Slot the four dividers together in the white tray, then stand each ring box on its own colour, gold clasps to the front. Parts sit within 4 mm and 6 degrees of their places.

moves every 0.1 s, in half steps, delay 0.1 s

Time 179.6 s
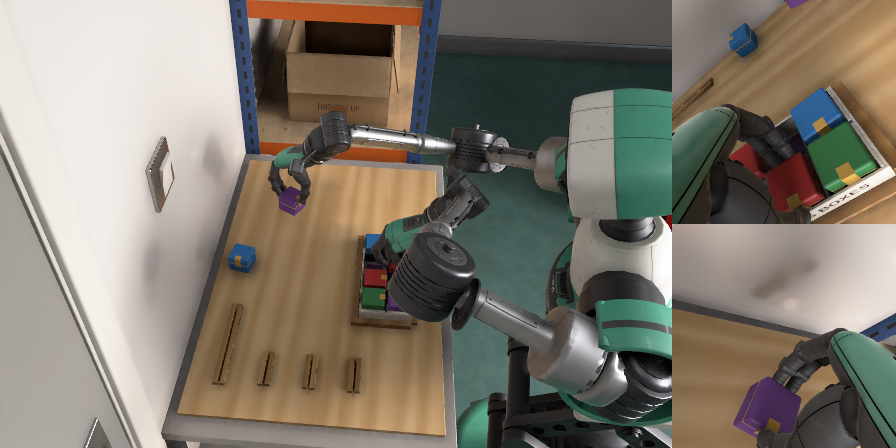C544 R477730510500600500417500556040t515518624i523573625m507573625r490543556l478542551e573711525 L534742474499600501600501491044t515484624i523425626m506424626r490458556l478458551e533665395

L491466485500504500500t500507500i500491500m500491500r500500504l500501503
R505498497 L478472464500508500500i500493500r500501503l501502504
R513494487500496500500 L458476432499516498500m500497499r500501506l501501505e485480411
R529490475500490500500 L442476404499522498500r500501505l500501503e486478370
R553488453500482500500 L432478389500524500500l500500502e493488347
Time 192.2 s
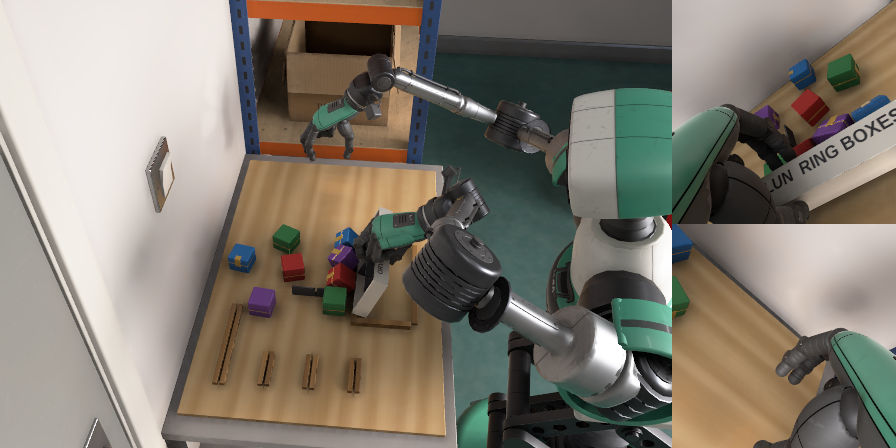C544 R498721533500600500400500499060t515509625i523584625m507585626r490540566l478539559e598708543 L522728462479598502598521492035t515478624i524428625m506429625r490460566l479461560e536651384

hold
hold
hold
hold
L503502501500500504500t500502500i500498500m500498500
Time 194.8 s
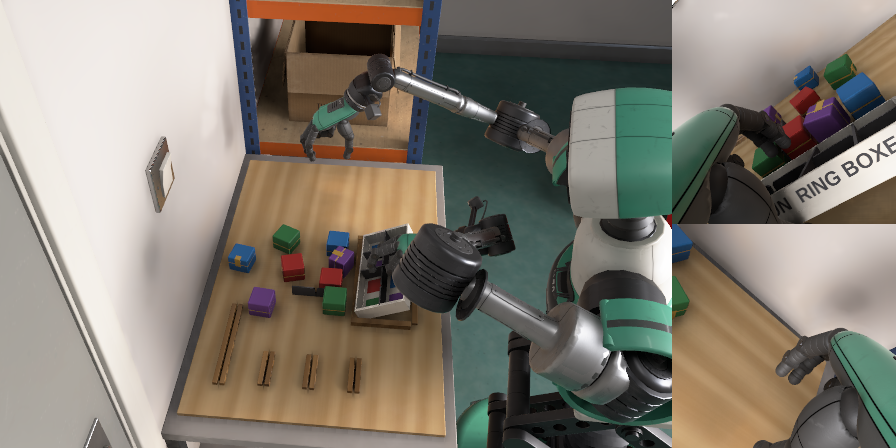C544 R498721534500600500400500499060t515509625i523584625m507585626r490540566l478539559e598708542 L530739462458591503590542493070t515496624i524411625m506411625r490460566l479461560e535662396

L500516500499500494500e489526493
L499516503499500491500e487528489
L499514503500500488500e491518489
L503516501499500487500
L501506502499500487500
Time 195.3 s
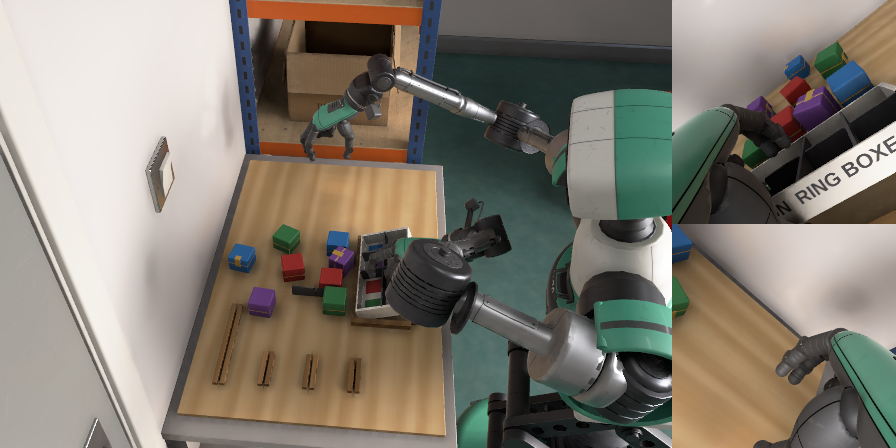C544 R498722533500600500400500499060t515509625i523584625m507585626r490540566l478539559e598709543 L530743463465593502593536493070t515496624i524411625m506411625r490460566l479461560e532669394

L504510500499500487500
L504504500500500488500
L507504500500500488500
L507502500500500488500
L506502499499500491500t500500501
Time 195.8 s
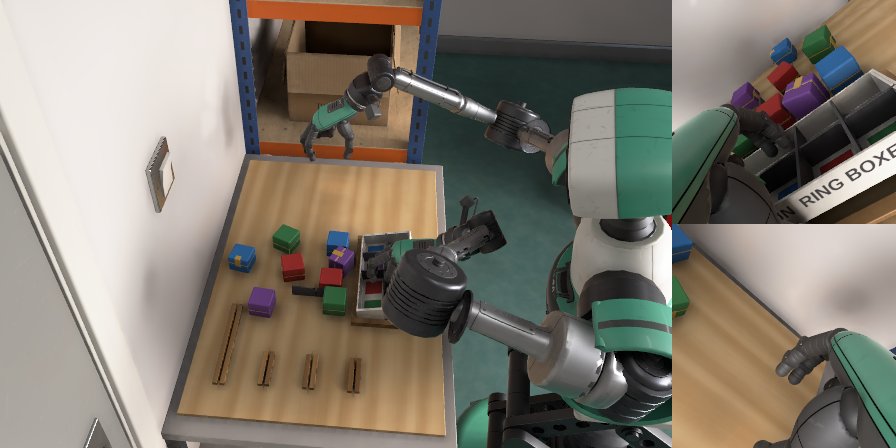C544 R498721533500600500400500499060t515509625i523584625m507585626r490540566l478539559e598708542 L531745463475597502597525492070t515496624i524411625m506411625r490460566l479461560e531670391

L506500499499500494500
L506500499
L506500499t500500499
L506500499t500500499
hold
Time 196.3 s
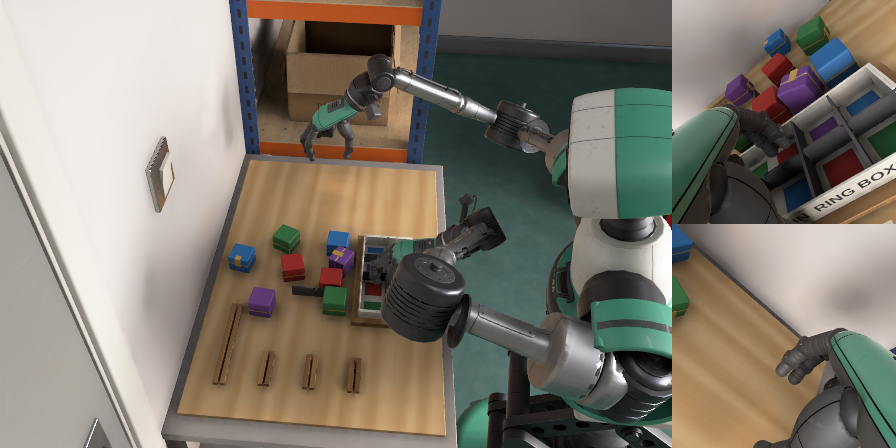C544 R498721533500600500400500499060t515509625i523584625m507585626r490540566l478539559e598708543 L533746463480598501598520493070t515496625i524411625m506411625r490460566l479461560e530671390

hold
hold
Rt500505500i500494500m500494500 L500484500t500493500i500505500m500506500
R501500497500498500500t500510500i500489500m500489500 L500466500t500488500i500511500m500511500
R498502485500492500500t500511500i500488500m500488500 L493436497502500499500t500487500i500512500m500512500e503468477
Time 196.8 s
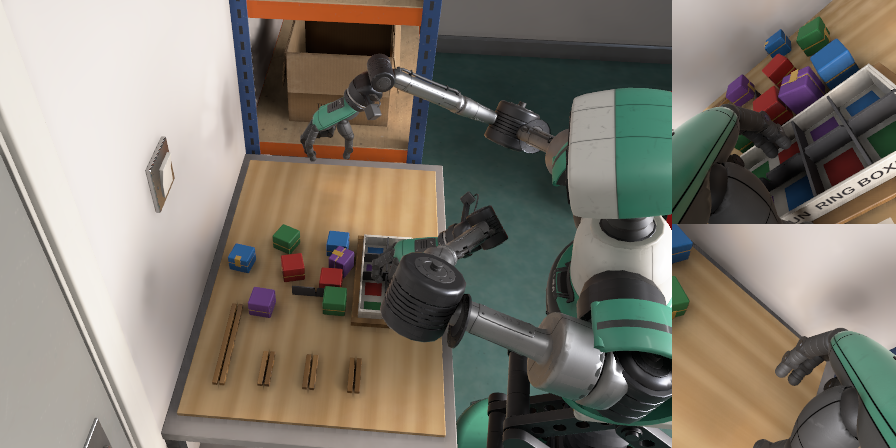C544 R498721533500600500400500499055t515511625i523581625m507582626r490540566l478539559e598708543 L533744463480598501598520492064t515493624i524414625m506414625r490460566l479461560e530670390

R495504465500482500500t500511500i500488500m500487500 L482420490505500497500t500488500i500512500m500512500e501458455
R488508430500462500500t500511500i500490500m500489500 L450428476514500492500t500490500i500512500m500512500
R482512401500446500500t500509500i500495500m500494500 L419450463521500485500t500491500i500505500m500505500
R480518383499436498500t500504500i500497500m500497500 L396470453527500479500t500498500i500505500m500505500
R480518379499432498500t500502499i500498500m500498499 L387476450529500478500t500498500
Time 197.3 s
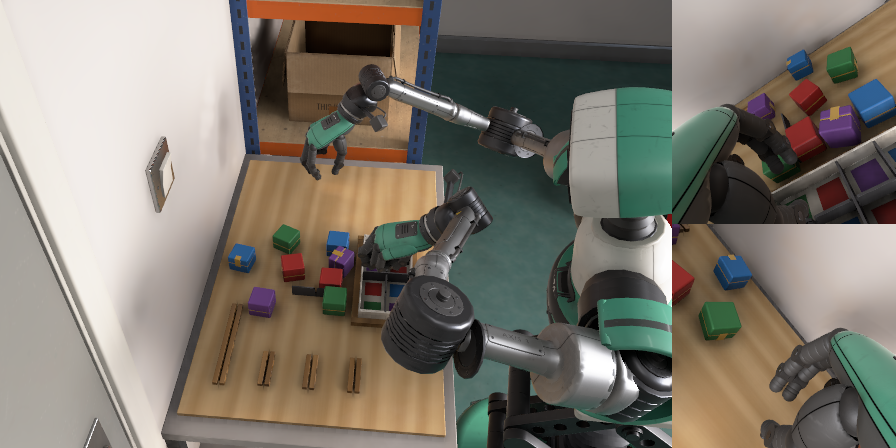C544 R495723518500600501405500469023t515527625i523566625m507565626r490540566l478539559e593710540 L522728458487598512599513494031t515476624i524430626m506430625r490460566l479461560e529664374

R480518379498432501500t500506498i500495499m500496498r500500498l500500499 L386478448529500478500t500501500i500502500m500501500e512528373
R480518379498432501500t500501500i500499500m500499500r499500500l500500501 L387478450529500478500t500494499i500503499m500502499r500500498l500500499e519528392
R480516379498432501500i500501500r500500501 L388478451530500477500t500501500i500501500m500499500r500500499l501500500e521528412
R481516378498432501500m500502501r500500501 L387478450530500477500t500497500i500502500m500502500l500500499
R481518378498432501500 L387478450529500478500t500500501i500499501m500500501r500500501l500500501
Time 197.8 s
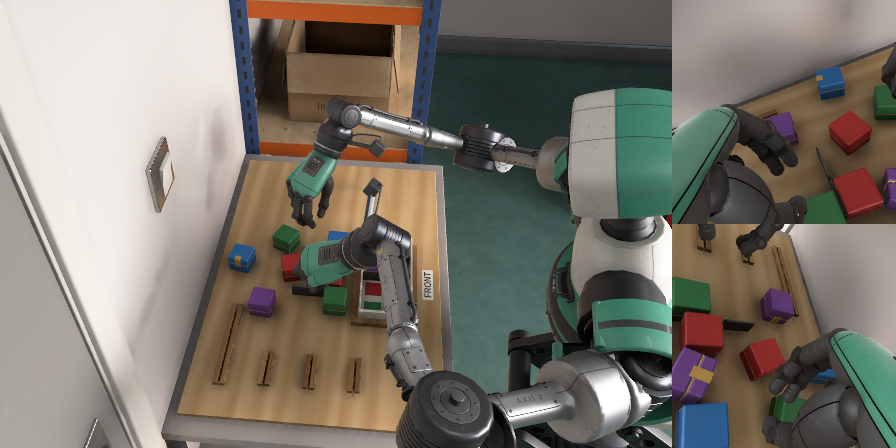C544 R490728486500600500440500420019t515529624i523564625m507564625r490540566l478539560e578713528 L493723446508593537600494495027t515474624i524433625m506433625r490460565l479461559e532672344

R481518380500434500500 L387478450529500478500t500497500i500501500m500501500l501500500
R483524391500440500500 L391480452529500478500t499500500i500499500m500499500l500500501
R486530408500448500500 L397482455526500482500t500501500
R492534441498466501500 L424486467519500486500t500501500
R497530476498486501500 L452490480514500492500
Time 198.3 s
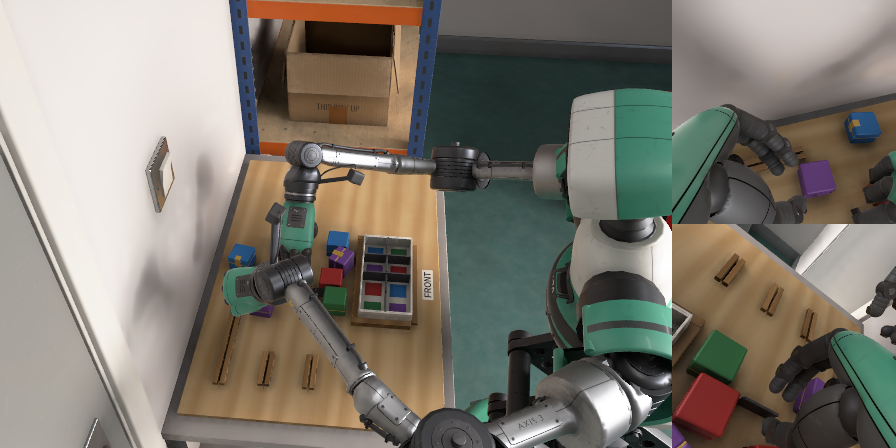C544 R486735459500600500489501401021t515529625i523564625m507565625r490540566l478539560e562711508 L466718433524578558597476492026t515473624i524433626m506432625r490460566l478461560e533680337

R501520497 L480494494
L494496499
hold
hold
hold
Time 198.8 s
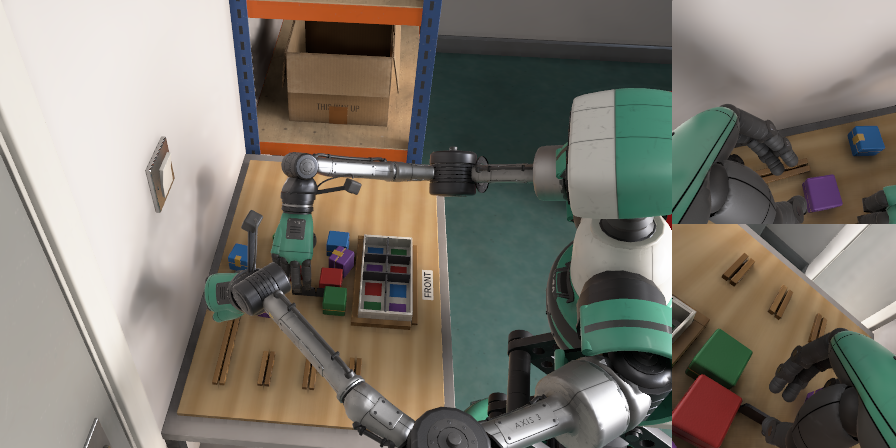C544 R486738458500600500491500400021t515529625i523564625m507565625r490540566l478539560e561712505 L462717432526575561596474491026t515474624i524433626m506432625r490460566l478461560e532682338

hold
R499516503t500506500i500495500m500495500
R498532504
R498538504t500506500i500495500m500495500
R498530501499502503500t500506500i500495500m500494500
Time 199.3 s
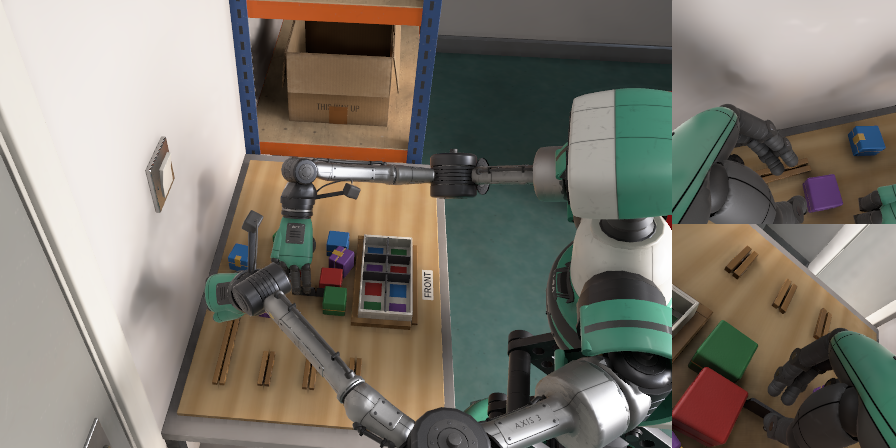C544 R485742458500600500491500400012t515534625i524560625m507560625r490540566l478539560e561713505 L462717432526575561596474491026t515474624i524433626m506432625r490460566l478461560e532682338

R500518500t500505500i500495500m500495500
Rt500505500i500495500m500494500
R502498499500500500500t500506500i500495500m500494500
Rt500502499i500497500m500499499
R500500500t500507497i499498499m499498498r500500499l501500499
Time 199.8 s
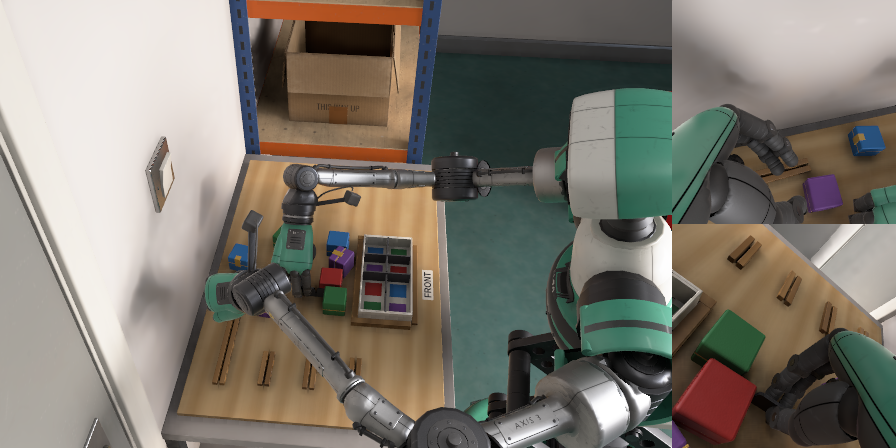C544 R485745458499600499490499400000t515539626i524554626m507554626r490540566l478539560e562715505 L462717432526575561596474491026t515474624i524433626m506432625r490460566l478461560e532682338

Rt501512495i499497498m499496497r500500497l501500497 L500500500499500498500
Rt501513495i499496497m499494497 Le499492503
Ri499495498r500500497l501500497
Rr500500497l501500498
R502496499l500500498
